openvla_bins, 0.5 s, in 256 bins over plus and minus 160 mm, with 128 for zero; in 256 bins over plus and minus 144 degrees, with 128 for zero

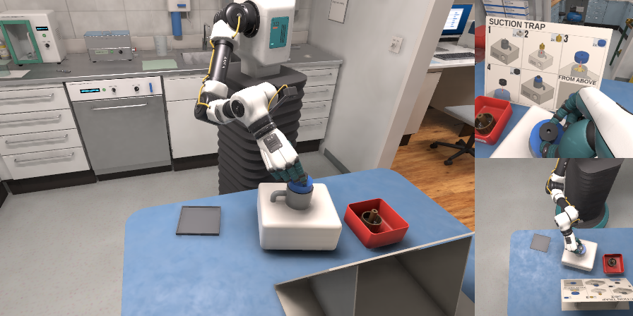R 159 44 728, 52 65 55, 18 54 -82, 14, tips 15 25 124, 15 65 126, 6 44 72, -10 40 64, -22 39 58. Base. Camera 623, 2 -84 -55

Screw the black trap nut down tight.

129 126 130 128 147 141 0 129 129 128 129 126 127 128 128 125 128 128 125 128 129 126 128 128 128
